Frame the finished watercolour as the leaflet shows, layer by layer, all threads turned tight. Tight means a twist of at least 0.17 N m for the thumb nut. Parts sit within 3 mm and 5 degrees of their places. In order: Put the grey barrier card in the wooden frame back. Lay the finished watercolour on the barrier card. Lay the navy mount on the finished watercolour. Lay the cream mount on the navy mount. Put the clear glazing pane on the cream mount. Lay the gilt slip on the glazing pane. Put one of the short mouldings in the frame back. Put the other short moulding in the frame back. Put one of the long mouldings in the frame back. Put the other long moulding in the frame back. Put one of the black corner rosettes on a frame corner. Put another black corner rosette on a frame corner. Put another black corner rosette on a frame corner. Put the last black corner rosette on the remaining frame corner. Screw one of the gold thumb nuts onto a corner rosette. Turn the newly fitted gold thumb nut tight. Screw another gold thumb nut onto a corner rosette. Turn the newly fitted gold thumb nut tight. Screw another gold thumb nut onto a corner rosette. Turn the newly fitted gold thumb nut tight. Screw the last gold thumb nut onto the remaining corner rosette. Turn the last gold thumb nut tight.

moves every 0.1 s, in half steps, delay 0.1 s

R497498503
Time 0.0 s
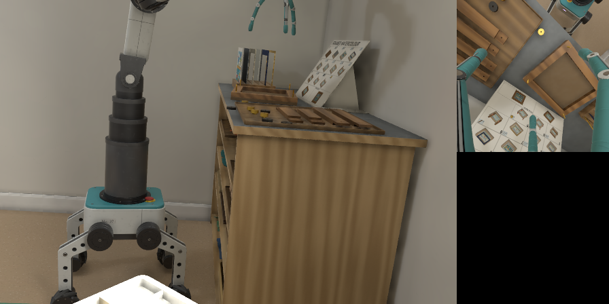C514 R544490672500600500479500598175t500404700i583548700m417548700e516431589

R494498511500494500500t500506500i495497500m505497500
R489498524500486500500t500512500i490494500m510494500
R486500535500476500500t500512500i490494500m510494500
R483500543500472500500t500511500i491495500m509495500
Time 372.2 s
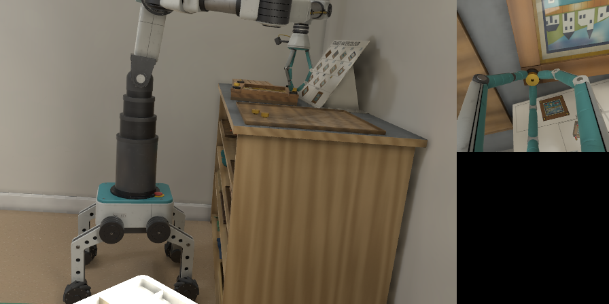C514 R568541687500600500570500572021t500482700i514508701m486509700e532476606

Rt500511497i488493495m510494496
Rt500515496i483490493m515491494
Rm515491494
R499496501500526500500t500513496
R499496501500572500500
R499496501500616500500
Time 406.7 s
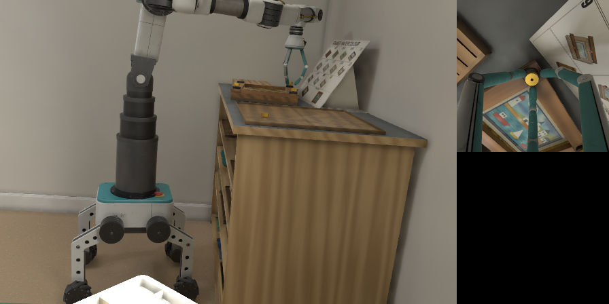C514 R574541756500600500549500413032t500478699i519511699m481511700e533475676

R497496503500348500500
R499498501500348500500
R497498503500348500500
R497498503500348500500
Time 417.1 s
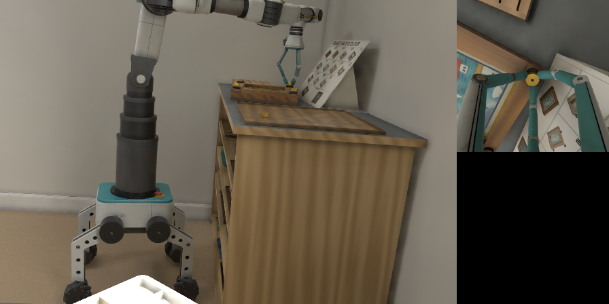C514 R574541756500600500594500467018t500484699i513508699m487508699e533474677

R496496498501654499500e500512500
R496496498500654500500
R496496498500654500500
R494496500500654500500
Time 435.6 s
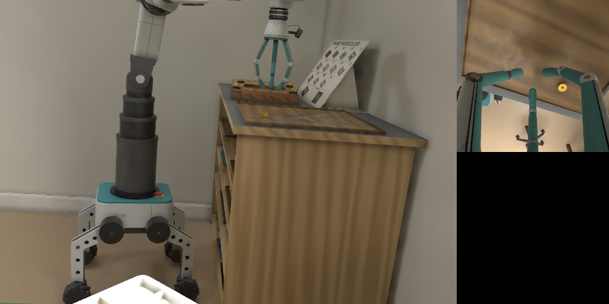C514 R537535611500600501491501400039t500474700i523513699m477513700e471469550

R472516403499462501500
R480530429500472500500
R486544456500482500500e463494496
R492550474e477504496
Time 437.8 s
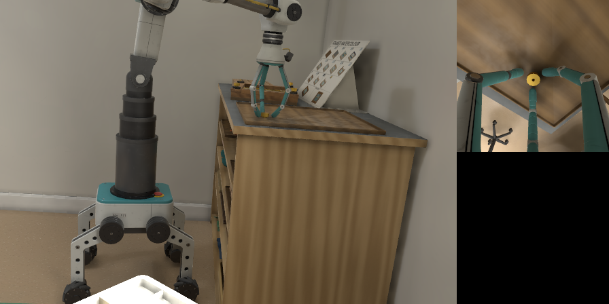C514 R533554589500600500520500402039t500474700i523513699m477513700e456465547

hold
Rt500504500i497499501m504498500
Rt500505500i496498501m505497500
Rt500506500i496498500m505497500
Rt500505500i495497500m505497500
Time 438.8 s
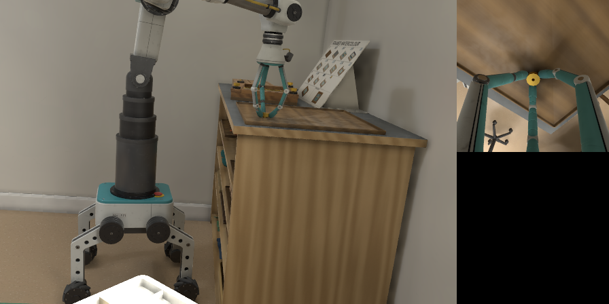C514 R533554589500600500520500402021t500484700i515509700m485508700e456465547

Rt500512495i484491493m516491493
R497492503t500514495i481489493m519490493
R497476503
R497456503
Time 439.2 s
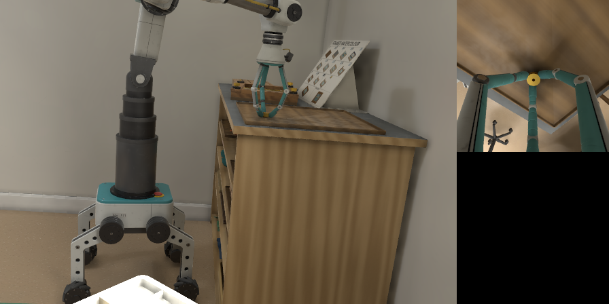C514 R533554589500600500520500402018t500485699i515509700m487507699e456465547

R497428503i481489492m517491493
R498414507500498500500
R497418514500494500500
R496436525500490500500
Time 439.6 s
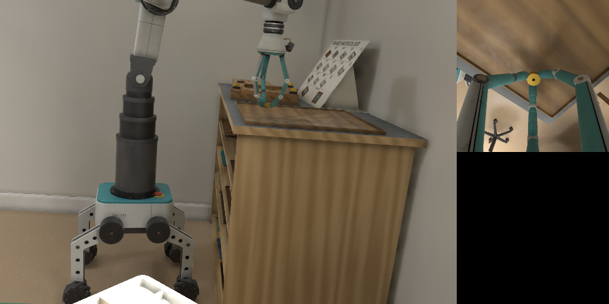C514 R533544589500600500520500402018t500485699i515508700m487507699e454464547

R496458545500482500500
R493474566500472500500
R491486599499456501500
R489492623499446501500
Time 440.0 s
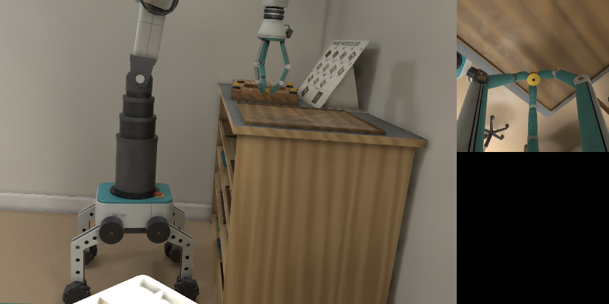C514 R532536595500600500529500404018t500485699i515508700m487507699e457465547

R487496638500438500500
R486498641500438500500
R485498642501438501500
R485496642501438501500
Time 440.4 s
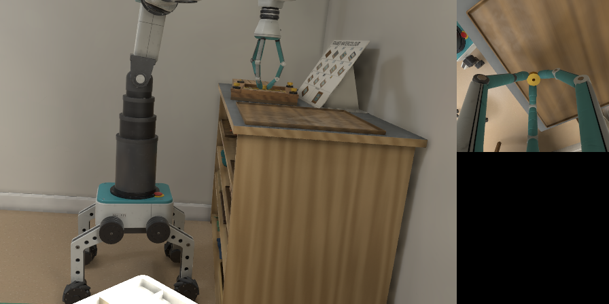C514 R531535616500600500559500419018t500485699i515508700m487507699e472469551

R485498642501436501500e620530561
R485496642501436499500e618526568
R485498642501438499500e619522581
R485498642501438499500
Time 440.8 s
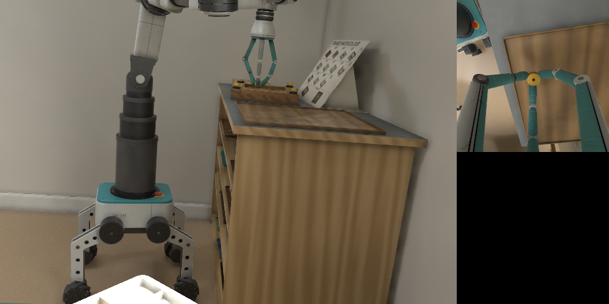C514 R529535640500600500584500446018t500485699i515508700m487507699e494475561

R486498641501438501500
R486496641501436501500
R486496641500438500500
R485498642501438499500
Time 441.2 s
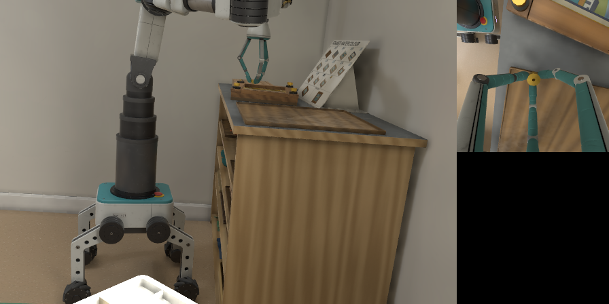C514 R527535664500600500598500479018t500485699i515508700m487507699e514479578

R485498642501438499500e579506632
R485498642501436499500e569482630
R485496642501436499500t500512497i481490493m518492493e559470631
R484496641501438499500e549476632
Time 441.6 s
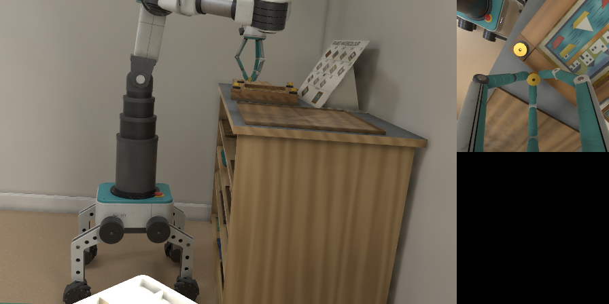C514 R525535688500600500599500516018t500485699i515508700m487507699e530480602

R485498640501438499500e538488637
R485500640501438499500
R486498641501438499500
R486498641503438500500
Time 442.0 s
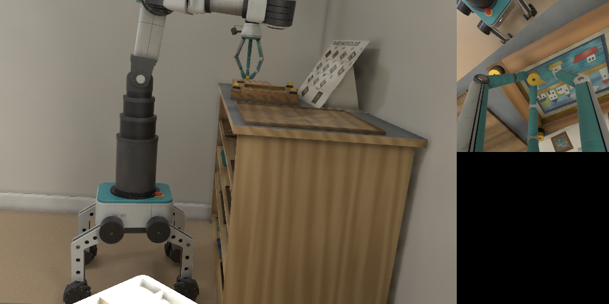C514 R524535711500600500586500550018t500486699i515508700m488508699e538476626

R486498641501436499500
R486498641501436499500
R485498642501436499500
R485498637501440499500i480491492m517491493
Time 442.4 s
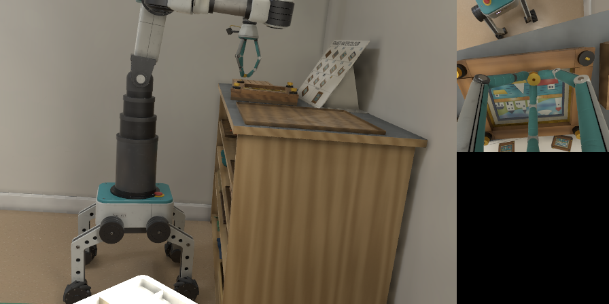C514 R522535735500600500562500578018t500486699i515508700m488508699e539475649

R487498621501446499500
R489500600501456499500
R493502566501470499500t501509496i483487492m517496494
R496506537t500506498i488487495m512501497
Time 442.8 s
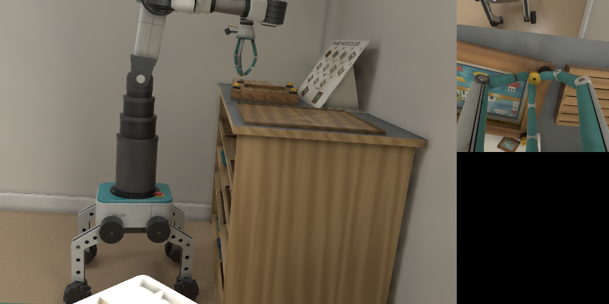C514 R520535756500600499534501594017t500486699i514512700m488504699e535473670

R497508514501494499500
R497510506m512501497
R497510503i484488493m511500497
R499510501
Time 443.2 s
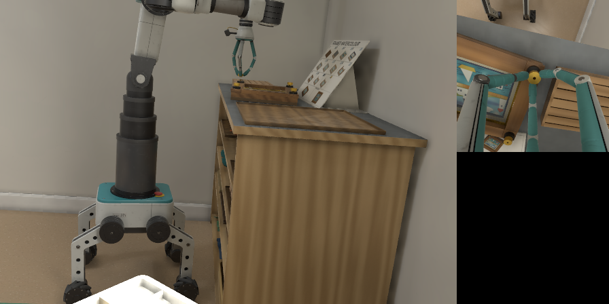C514 R520537761500600500527500596018t500486699i517510700m489506699e534474674

R497506500
hold
hold
Rt501506498m509500497
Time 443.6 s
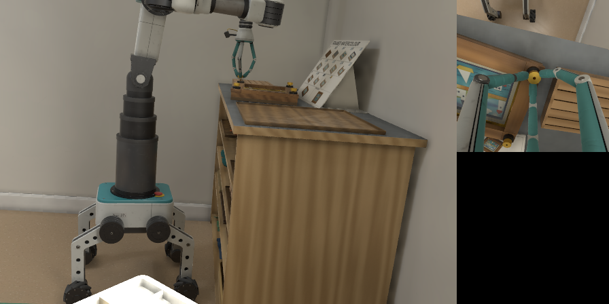C514 R520538761500600500527500596018t500486699i517509700m489506699e534475673

hold
hold
R500496500
R503496500
hold
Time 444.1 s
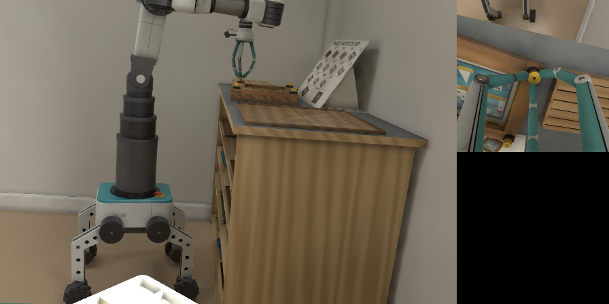C514 R520538761500600500527500596018t500486699i517509700m489506698e534475673

R501500501t501507498m509501498
R499502501
R499504501
R499508501
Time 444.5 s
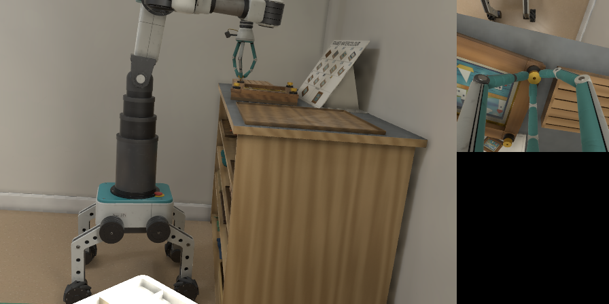C514 R520539761500600500527500596018t500486699i517509700m489507699e534475673

R499510501
R499512501
R499512501
R499514501
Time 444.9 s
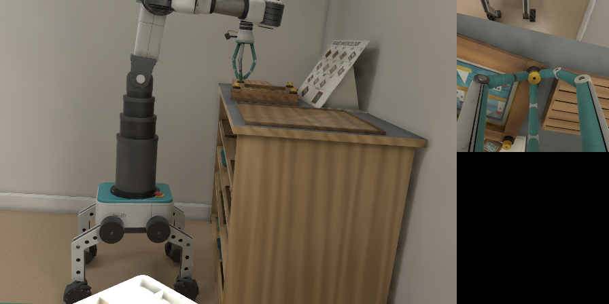C514 R520540761500600500527500596018t500485699i517509700m490507699e534475673

R499516501t501508498i483488493m509499498
R499498501t501510497i480487492m512497497
Rt501510497m511497497
Rt501510497
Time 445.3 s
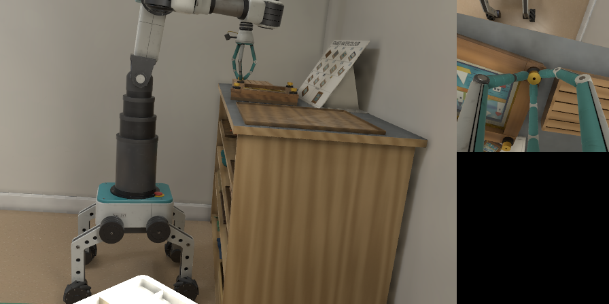C514 R520541761500600500527499596018t500485699i517509699m490507699e534476673

Rt501510497
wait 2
R497498500500548500500t501507498i484490494m507499498
R496500498500596500500t501507498
R494500497500636500500t501507498
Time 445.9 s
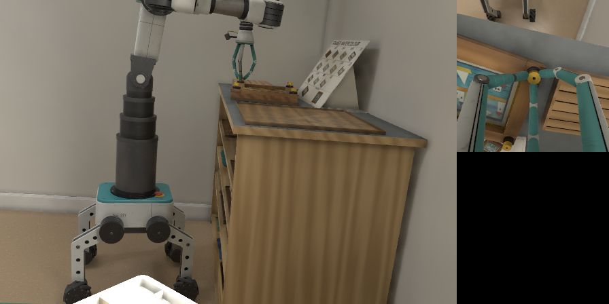C514 R520541761500600500531500595018t500485699i517508699m490508699e534476673

R494500497500648500500t501508498
R496500498500652500500t501508497i482490493m508498497
R494500500500652500500t501510497i481489493m510496497
R494500500500652500500t501511496i479488492m512495496e497518503
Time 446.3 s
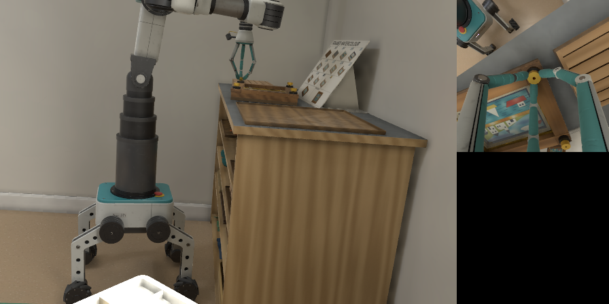C514 R520541760500600500591500542018t500485699i517509699m490508699e534477673

R494500503500652500500t501512496i478488492
R494500503500652500500t501512496
R496500504500652500500t501512496
R496500504500652500500t501511496i480489492m510496496
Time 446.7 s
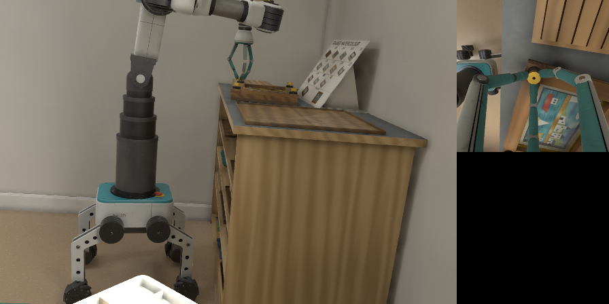C514 R519541760500600500590500457018t500485699i517508699m490507699e534479673

R497500506500652500500t501512496i478488492m512495496
R497500506500652500500t501512496e496520507
R498500504499652499500t501512496
R500500506499652499500t501512496e500494506
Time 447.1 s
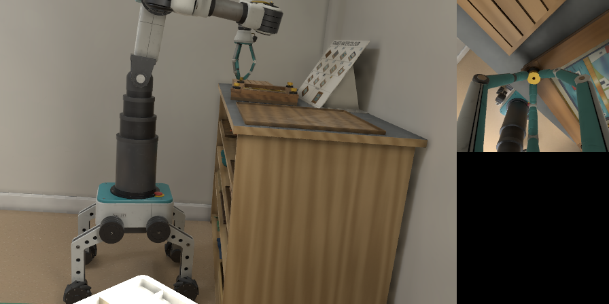C514 R519541761500600500514500401018t500485699i516509699m489507699e533482674

R501500504500652500500
R501500504500652500500
R503500503500652500500
R503500503500652500500
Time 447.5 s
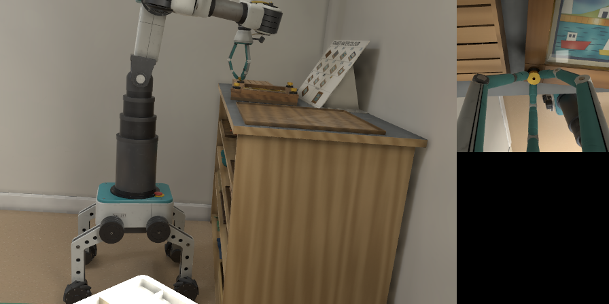C514 R519541762500600500441500419018t500485699i516509699m489507699e533481675

R501500501500650500500
R503500500500650500500e501492499
R503500500500652500500
R503500500500652500500
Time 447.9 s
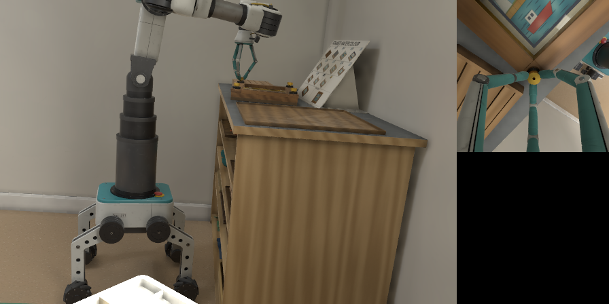C514 R520541762500600500400500493017t500485698i516509699m489507699e533483675

R501500499500652500500
R501500499500652500500
R500500497500644500500
R500500497500604500500
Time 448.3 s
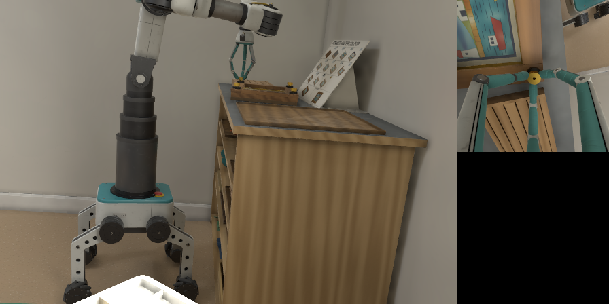C514 R520541762500600500431500573018t500486698i516509699m489507699e533482675

hold
hold
R499500501499504499500
hold
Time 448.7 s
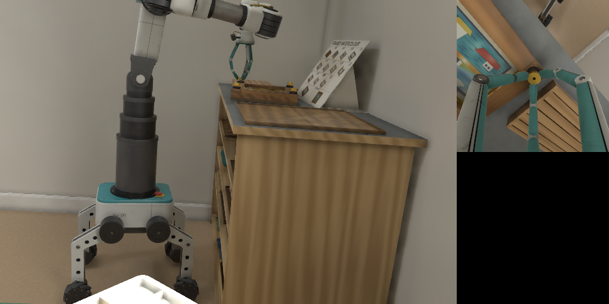C514 R520541761500600500470500596018t500486698i516509699m489507699e533484674

hold
hold
R497500500500498500500t501506499i489493497m506498498
R496500501t500499500i500500501m500500501
R494502503500496500500i501500500m499500500
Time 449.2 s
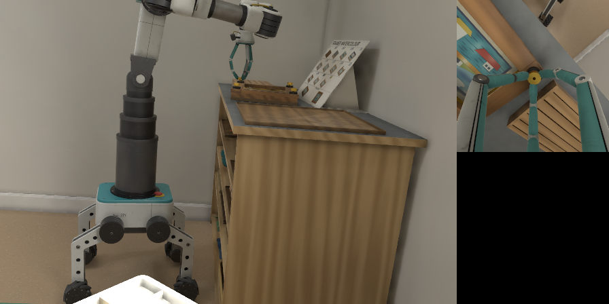C514 R520541761500600500471500596018t500486698i516509700m489507699e533484674

Rt500498500i501500500m499501500
R491502503500496500500t500498500i501501499m499501499
R493500501500488500500t500498500i502501500m498502500
R493500501500448500500t500494500i503502500m493504500
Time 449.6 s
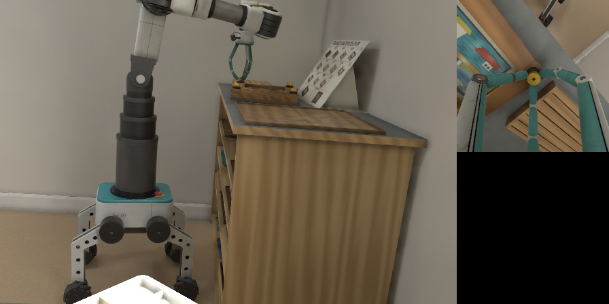C514 R520541761500600500469500595022t500483699i518510700m487508700e533484675

R496498501500402500500t500494501i501501500m492504500
R496498501500366500500t500496501m494503500
R497498500500352500500m499500500
R497498500500348500500
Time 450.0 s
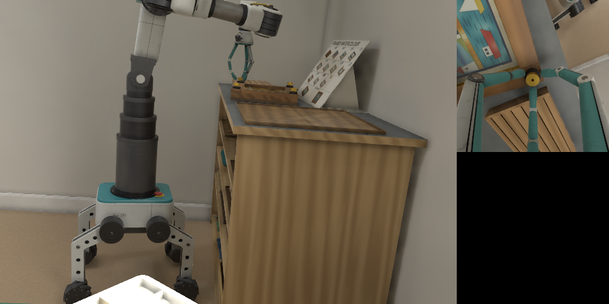C514 R519541761500600500431500572034t500477700i520512700m479512700e533482674

R499498499500348500500
R497498500499348499500
R497498500500348500500
R497498500500348500500
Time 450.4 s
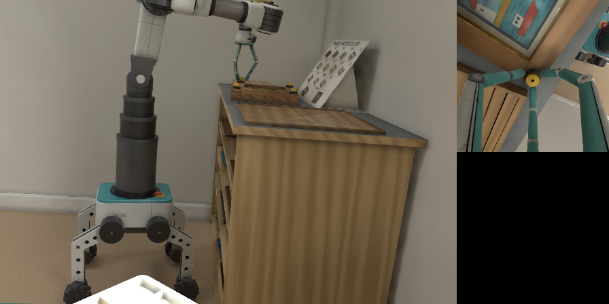C514 R519541761500600500400500493033t500477700i520512700m480512700e534480674

R499498499500348500500
R500498500500348500500
R500498500500348500500
R499498501500348500500
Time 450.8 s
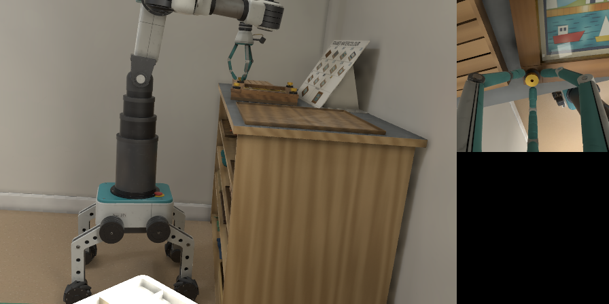C514 R520541761500600500442500419033t500477700i520512700m480512700e534477674

R499498501500348500500
R499498501500348500500
R500498503500348500500
R500500503500348500500
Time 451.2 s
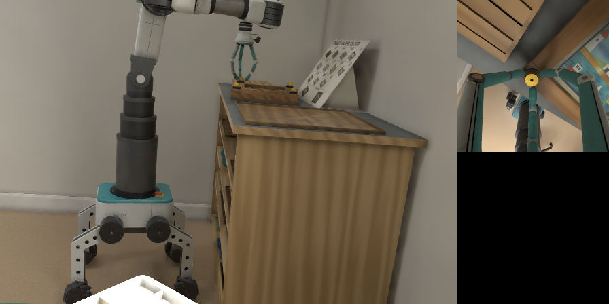C514 R520541761500600500526500403033t500477700i520512700m480512700e534475673

R500500503500346500500
R497500503500346500500
R497498503500348500500
R497498503500348500500
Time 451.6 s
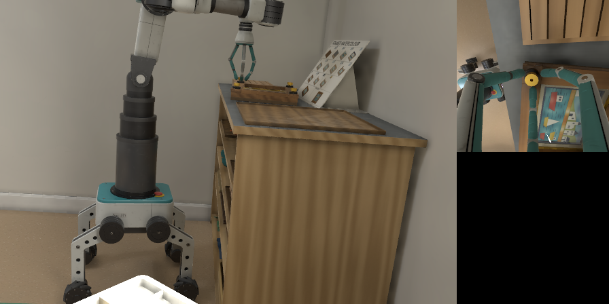C514 R520541761500600500591500459033t500477700i520512700m480512700e534474673

R497498503500348500500
R497498503500348500500
R497498503500348500500
R497498503499348499500
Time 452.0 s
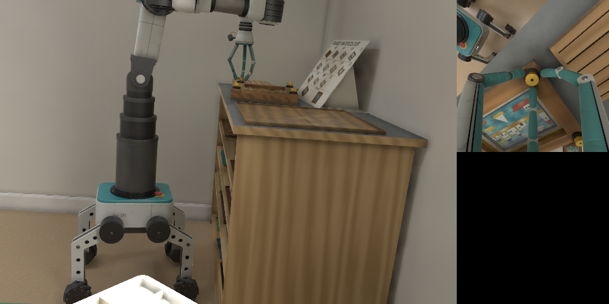C514 R520541761500600500589500545033t500477700i520512700m480512700e534473673

R497498503499356499500
R497498503499396499500
R497498503499444501500
hold
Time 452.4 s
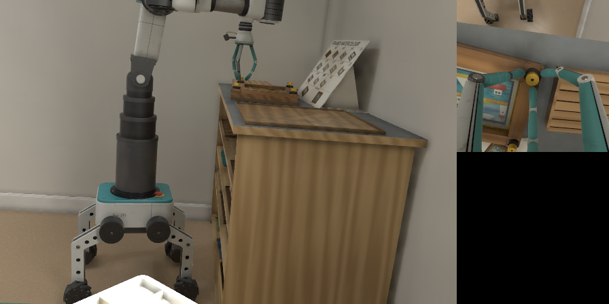C514 R520541762501600500529500596033t500477700i520512700m480512700e534472674

R497498500500496500500
hold
hold
hold
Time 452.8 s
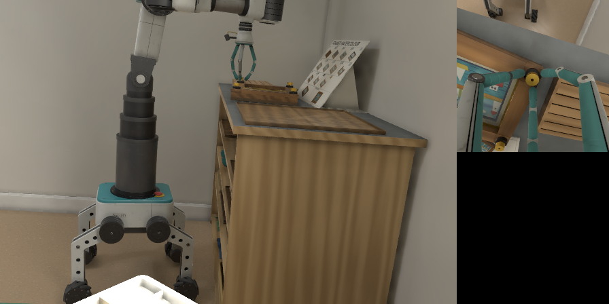C514 R520541761500600500520500598033t500477700i520512700m480512700e534472674

Rt500506500i495497500m505497500
hold
Rt500506500i495497500
Rt500506500i495497500m505497500
